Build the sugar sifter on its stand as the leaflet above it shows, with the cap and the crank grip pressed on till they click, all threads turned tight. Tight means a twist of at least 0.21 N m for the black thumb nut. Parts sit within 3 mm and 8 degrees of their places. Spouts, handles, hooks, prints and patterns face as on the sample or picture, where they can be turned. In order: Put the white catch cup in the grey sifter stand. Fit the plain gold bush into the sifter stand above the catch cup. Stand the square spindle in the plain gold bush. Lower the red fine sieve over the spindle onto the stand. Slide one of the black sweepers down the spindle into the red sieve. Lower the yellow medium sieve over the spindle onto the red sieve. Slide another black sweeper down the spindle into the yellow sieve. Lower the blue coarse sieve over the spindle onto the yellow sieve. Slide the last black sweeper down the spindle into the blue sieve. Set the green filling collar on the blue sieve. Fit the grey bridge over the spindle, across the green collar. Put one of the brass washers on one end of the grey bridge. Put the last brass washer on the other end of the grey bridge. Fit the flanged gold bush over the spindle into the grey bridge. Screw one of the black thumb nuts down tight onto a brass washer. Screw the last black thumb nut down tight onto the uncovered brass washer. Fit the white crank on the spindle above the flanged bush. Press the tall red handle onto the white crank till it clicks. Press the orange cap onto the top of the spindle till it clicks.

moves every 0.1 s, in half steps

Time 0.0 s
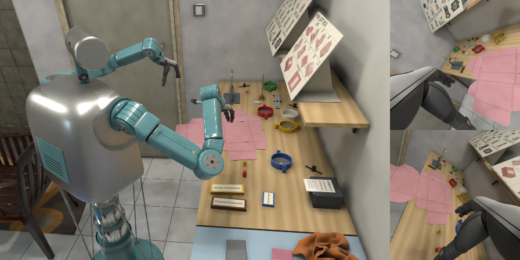C532 R522678544500600500560500580096t515488623i521606624m504606625e504670464 L462655623500600500440500420096t515512623i521394624m504394625e380632621

hold
B501501500
B505503499
B510507498
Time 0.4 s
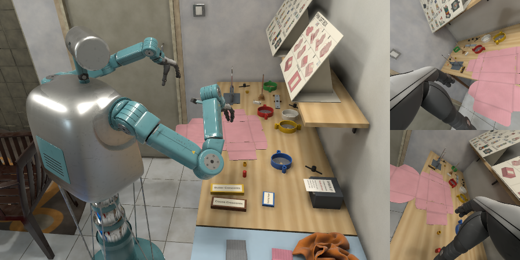C532 R522678545500600500560500580096t515488623i521606624m504606625e504670465 L462655625500600500440500420096t515512623i521394624m504394625e380632622

B515510496
B520513495
B524516495
B529520494
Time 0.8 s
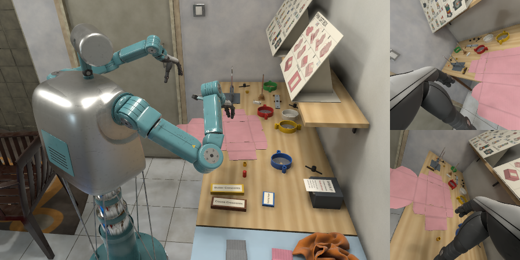C532 R523678555500600500561500579096t515488623i521606624m504606625e504670474 L464655635500600500439500421096t515512623i521394624m504394625e382632632

B533522492
B537525491
B541527491
B544530490
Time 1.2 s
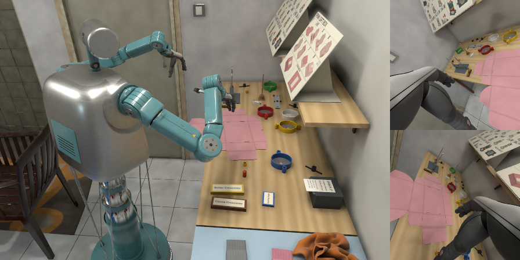C532 R526678571500600500563500577096t515488623i521606624m504606625e504670490 L469655653500600500436500423096t515512623i521394624m504394625e386632651

B547532489
B550533489
B553535488
B556537487
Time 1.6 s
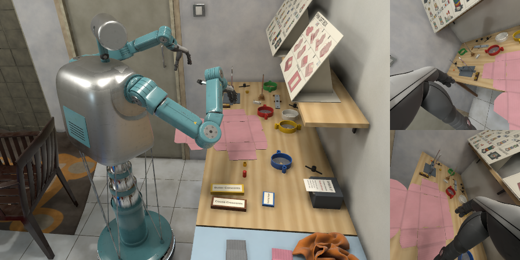C532 R530678593500600500566500575096t515488623i521606624m504606625e505670512 L476655677500600500434500425096t515512623i521394624m504394625e393632678

B557538487
B558539487
B560539487
B561540486
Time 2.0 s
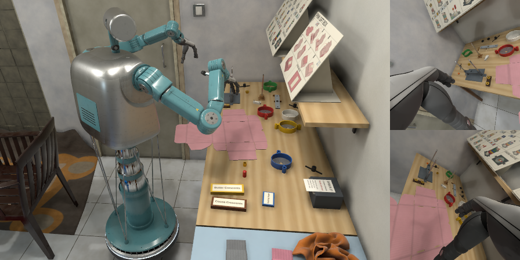C532 R535678619500600500569500572096t515488623i521606624m504606625e507670539 L485655705500600500431500428096t515512623i521394624m504394625e402632708

B560540486
B560540486
B560539487
B559539487
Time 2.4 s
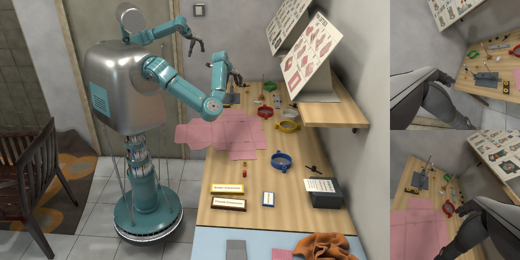C532 R542678645500600500572500569096t515488623i521606624m504606625e511670565 L495655732500600500428500431096t515512623i521394624m504394625e413632740

B557538487
B555537487
B554536488
B551534488
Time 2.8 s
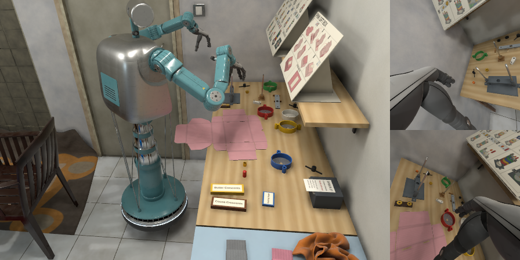C532 R549678668500600500575500566096t515488623i521606624m504606625e515670590 L506655757500600500425500434096t515512623i521394624m504394625e424632768

B548532489
B545530490
B542528491
B538525491
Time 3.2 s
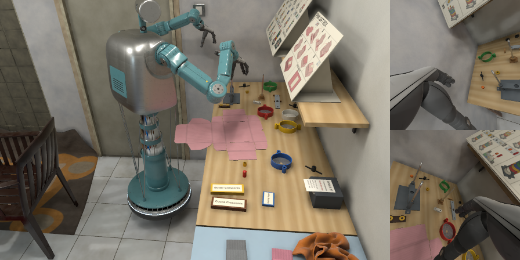C532 R555678686500600500577500564096t515488623i521606624m504606625e519670610 L515655777500600500423500436096t515512623i521394624m504394625e434632791

B534522492
B529520493
B525517494
B521514496
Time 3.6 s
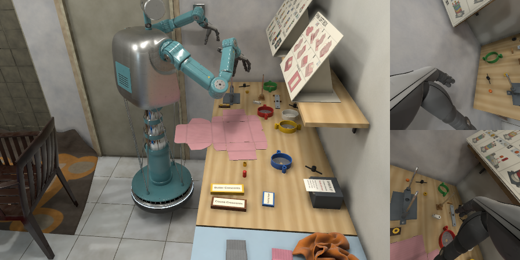C532 R560678698500600500578500562096t515488623i521606624m504606625e522670623 L521655789500600500422500438096t515512623i521394624m504394625e441632806

B516511497
B511508497
B506504498
hold
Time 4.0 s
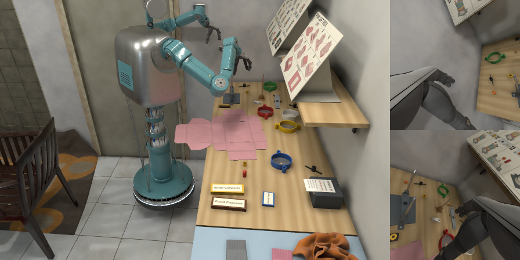C532 R561678702500600500579500562096t515488623i521606624m504606625e523670629 L524655794500600500421500438096t515512623i521394624m504394625e444632812

hold
hold
hold
hold
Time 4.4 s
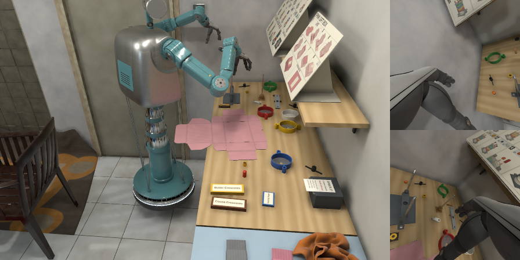C532 R561678701500600500579500562096t515488623i521606624m504606625e523670629 L524655793500600500421500438096t515512623i521394624m504394625e444632812

R510508494500502498500t500504501i500496501m500496500
R525520487502506496500t500510501i500490501m500490500
R545536478502512494500t500511501i500487501m500488500
R561550471502514492500t500513500i500488500m500488500
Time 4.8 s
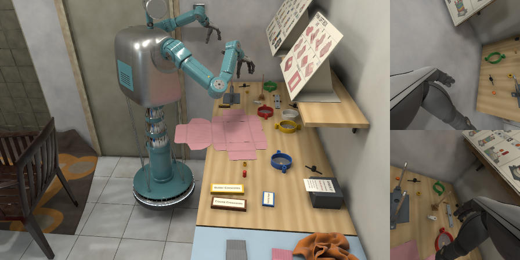C532 R568683698503600501582497557081t515499624i521593626m504595625e521671627 L524655793500600500421500438096t515512623i521394624m504394625e444632812

R572558465504518490500t500512500i500489500m500488500
R576562463505518488500t500512500i500489500m500488500
R578564463505518488500t500513500i500489500m500488500
R578564465505520488500t500511500i500489500m500488500
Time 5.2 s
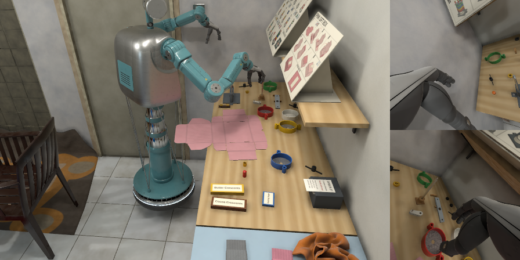C532 R584696691510599504588489546051t515514625i521579626m504580625e516675624 L524655793500600500421500438096t515512623i521394624m504394625e444632812

R578564465505520488500t500510500i500488500m500488500
R578564463505520488500t500509500i500487500m500488500
R578564463505518488500t500509500i500494500m500489500
R578564465505518486500t500509500i500494500m500495500
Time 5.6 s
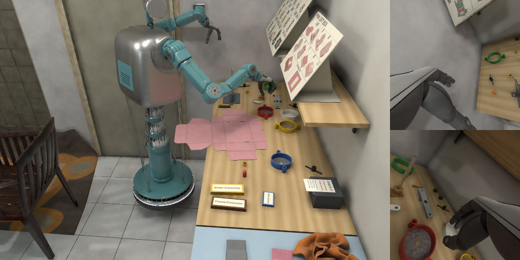C532 R601710683519598505592481533026t515525625i521567626m504566626e514680627 L524655793500600500421500438096t515512623i521394624m504394625e444632812

R578564465505520486500t500504500m500496500
R578562465505520488500i500498500m500499500
R574560467505518488500t501508498i500493498m500496499
R569556471505516488500t500502500i500499500m500499500
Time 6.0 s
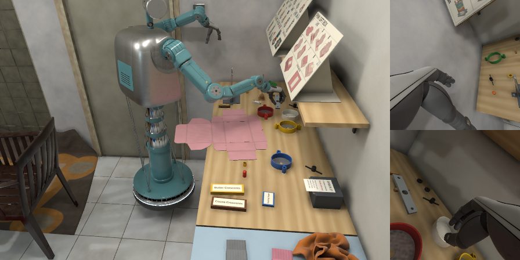C532 R617723676527596505594473520015t516532624i521561625m504562625e516683635 L524655793500600500421500438096t515512623i521394624m504394625e444632812

R553544478502514492500i500501500
R535528488502510494500m500501500
R516512495
R506502498
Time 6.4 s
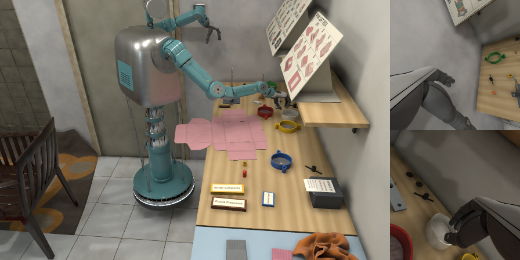C532 R624728674530595505594469514018t515530625i521563625m504563625e519683642 L524655793500600500421500438096t515512623i521394624m504394625e444632812

hold
hold
hold
R500518500
R500536498
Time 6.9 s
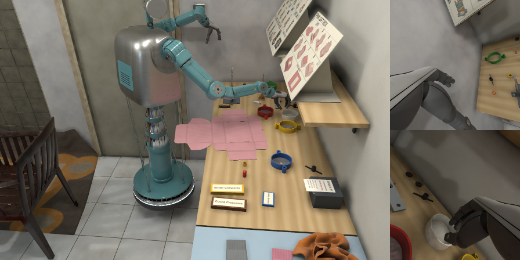C532 R624729674531595505594469514018t515530625i521563625m504563625e519683642 L524655793500600500421500438096t515512623i521394624m504394625e444632812

R500550498
R500550498
R500542498
R500530500
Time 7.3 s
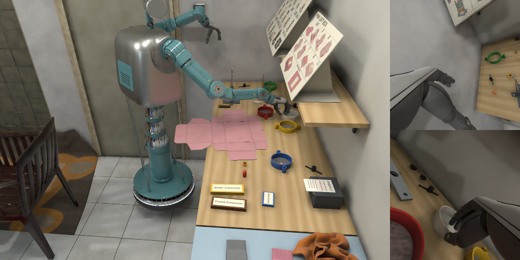C532 R624738673531595505594469514018t515530625i521563625m504563625e519683646 L524655793500600500421500438096t515512623i521394624m504394625e444632812

R498518500
hold
hold
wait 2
Rt500504500i500497500m500498500
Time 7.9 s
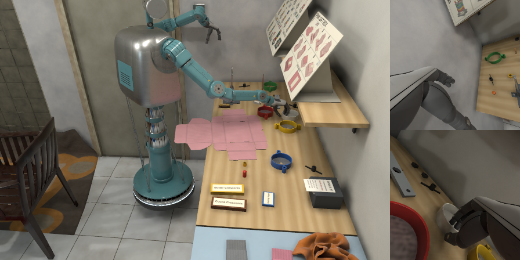C532 R624741673531595505594469514018t515530625i521563625m504563625e520684647 L524655793500600500421500438096t515512623i521394624m504394625e444632812

Rt500506500i500495500m500495500
Rt500506500i500495500
Rt500505500i500495500m500495500
Rt500505500i500495500m500495500
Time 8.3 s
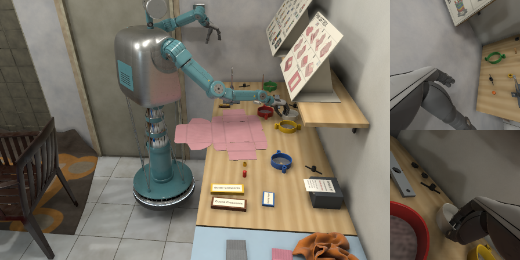C532 R624741673531595505594469514005t515537625i521557626m504557625e520684647 L524655793500600500421500438096t515512623i521394624m504394625e444632812

Rt500505500i500495500m500495500
Rt500502500i500494500m500499500
Rt500505498i500497499m500498499
Rt501511496i499494497m500497498
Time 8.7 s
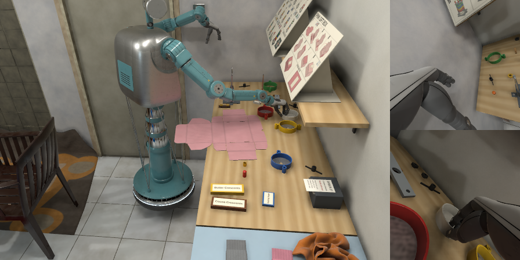C532 R624741673531595505594469514002t515538625i521554626m504556626e520684647 L524655793500600500421500438096t515512623i521394624m504394625e444632812

Rt501516494i499492496m500495498
Ri499491496m500495497
Rm500494497
hold
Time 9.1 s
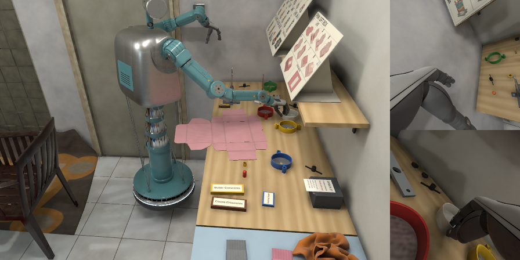C532 R624741673530595505594469514000t515540624i521554625m504555625e520684647 L524655793500600500421500438096t515512623i521394624m504394625e444632812

hold
hold
R502498500e506492490
Re509486484
Re509484484
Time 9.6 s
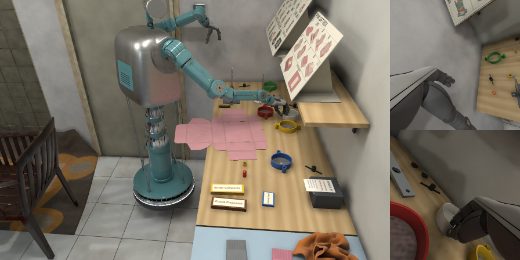C532 R624741673531595505594469514000t515540624i521554625m503555625e521682646 L524655793500600500421500438096t515512623i521394624m504394625e444632812

hold
hold
R500498500
R498484500
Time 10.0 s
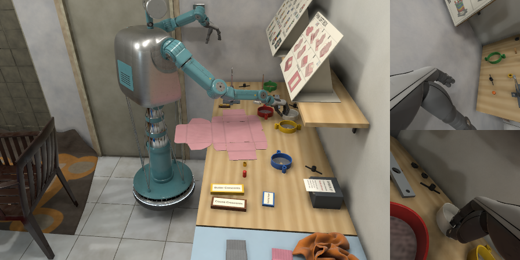C532 R624740673531595505594469514000t515540624i521554625m503555625e521681645 L524655793500600500421500438096t515512623i521394624m504394625e444632812

R494466498
R484440491500502500500e486494449
R473422485e479488429
R457412480500502500500
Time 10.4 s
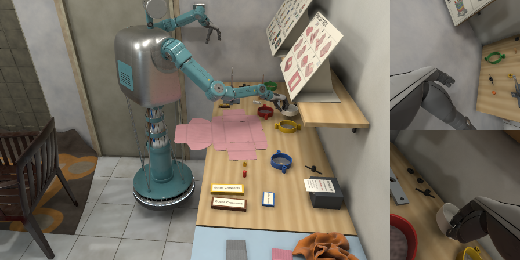C532 R621729671531595504594469513000t515540624i521554625m503555625e518680635 L524656793500600500421500438096t515512623i521394624m504394625e444632812

R443416483500502500500
R430432499500504500500
R419454516
R410476538
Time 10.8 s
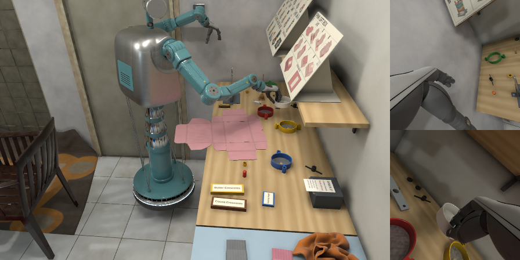C532 R607715671531595504594469511000t515540624i521554625m503555625e511678622 L524655793500600500421500438096t515512623i521394624m504394625e444632812

R406490552500502500500
R401496558
R401498560500504502500e463532510
R401498562e467532517
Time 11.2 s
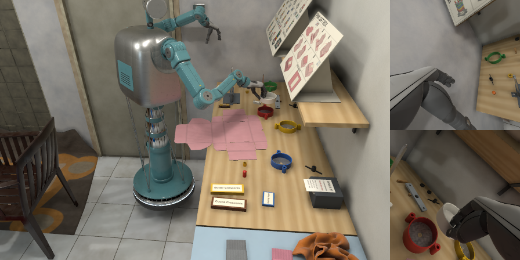C532 R587713682531595503594469510000t515540624i521554625m503555625e502685621 L524655793500600500421500438096t515512623i521394624m504394625e444632812

R401498562e467534523
R401498562500502500500e467536529
R401498560
R401498560500502500500
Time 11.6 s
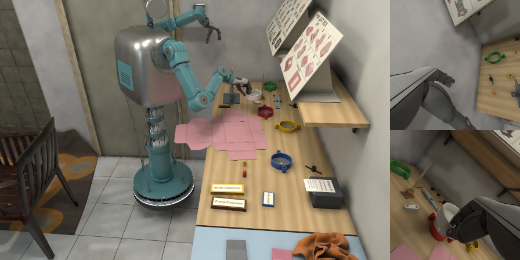C532 R566712694531595503595468508000t515540624i521554625m503555625e495692627 L524655793500600500421500438096t515512623i521394624m504394625e444632812

R403498560500502502500
R403496562500502502500
R403496562500502500500e467532557
R403496560500502500500e465530558
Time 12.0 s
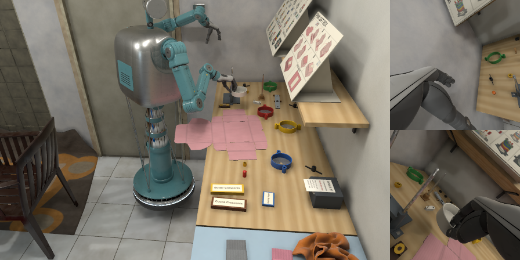C532 R545712706531595502595469506000t515540624i521554625m503555625e487700638 L524655793500600500421500438096t515512623i521394624m504394625e444632812

R403498560500502500500e459528562
R401498560500502502500e443526569
R407500562500502500500
R425510565500502500500
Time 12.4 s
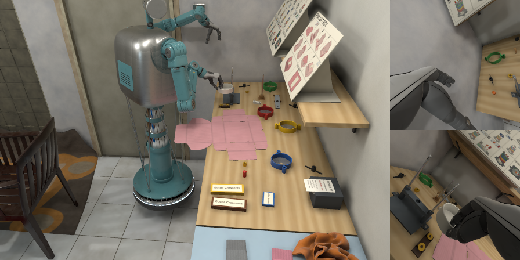C532 R525711719531595502595469505000t515540624i521554625m503555625e476705651 L524655793500600500421500438096t515512623i521394624m504394625e444632812

R449524572
R480542579t500515495
R504556586
R516566589
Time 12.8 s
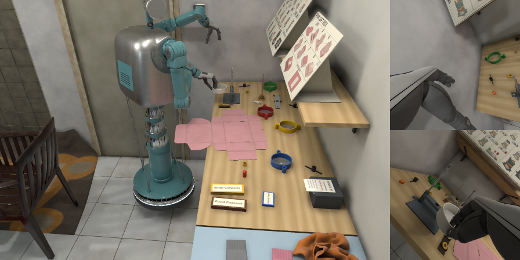C532 R518719735531595501595469504000t515540625i521554625m503555625e471706664 L524655793500600500421500438096t515512623i521394624m504394625e444632812

R518568585e513492565
R517568571e522490551
R514564553e532490535
R509550528e531494517
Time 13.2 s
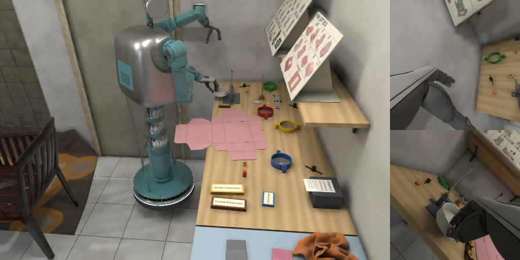C532 R521733750531595501595469504000t515540625i521554625m503555625e475704676 L524655793500600500421500438096t515512623i521394624m504394625e444632812

R506534510e524498505
R502518500e512498499
Re504500498
hold
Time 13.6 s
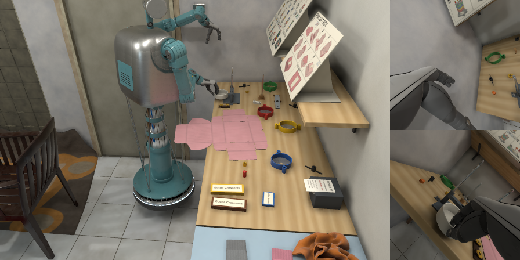C532 R522737751531595502595469504000t515540625i521554625m503555625e478704676 L524655793500600500421500438096t515512623i521394624m504394625e444632812

hold
hold
R506504498500502504500
R516506497500502506500
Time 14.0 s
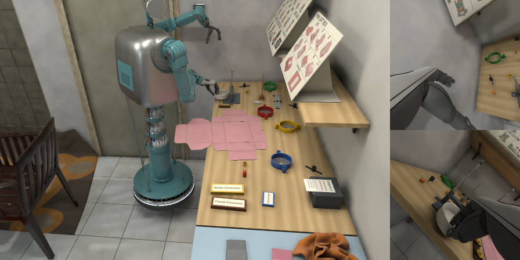C532 R522738751530595501595470504000t515540625i521554625m503555625e478704676 L524655793500600500421500438096t515512623i521394624m504394625e444632812

R530506497500500506500
R542504494500500504500
R548502492
R550500492
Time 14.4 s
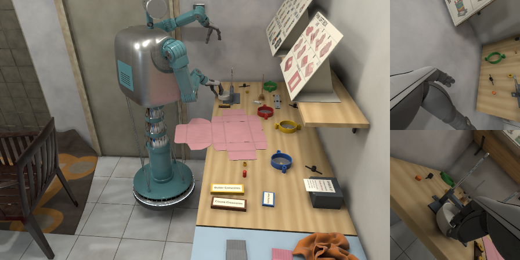C532 R530739750527596501596473503000t515540625i521554625m503555625e482703676 L524655793500600500421500438096t515512623i521394624m504394625e444632812

R550498494
R546500494
R534502496
R518504497
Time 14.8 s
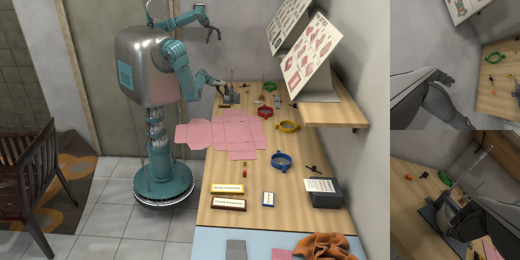C532 R539739749527596501596473503000t515540625i521554625m503555625e486702676 L524655793500600500421500438096t515512623i521394624m504394625e444632812

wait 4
Rt500511496i500493497m501496498
Rt500504499i500498499m500498499
R502502500t500499500i500501500m500501500
Rt500499500i500501500
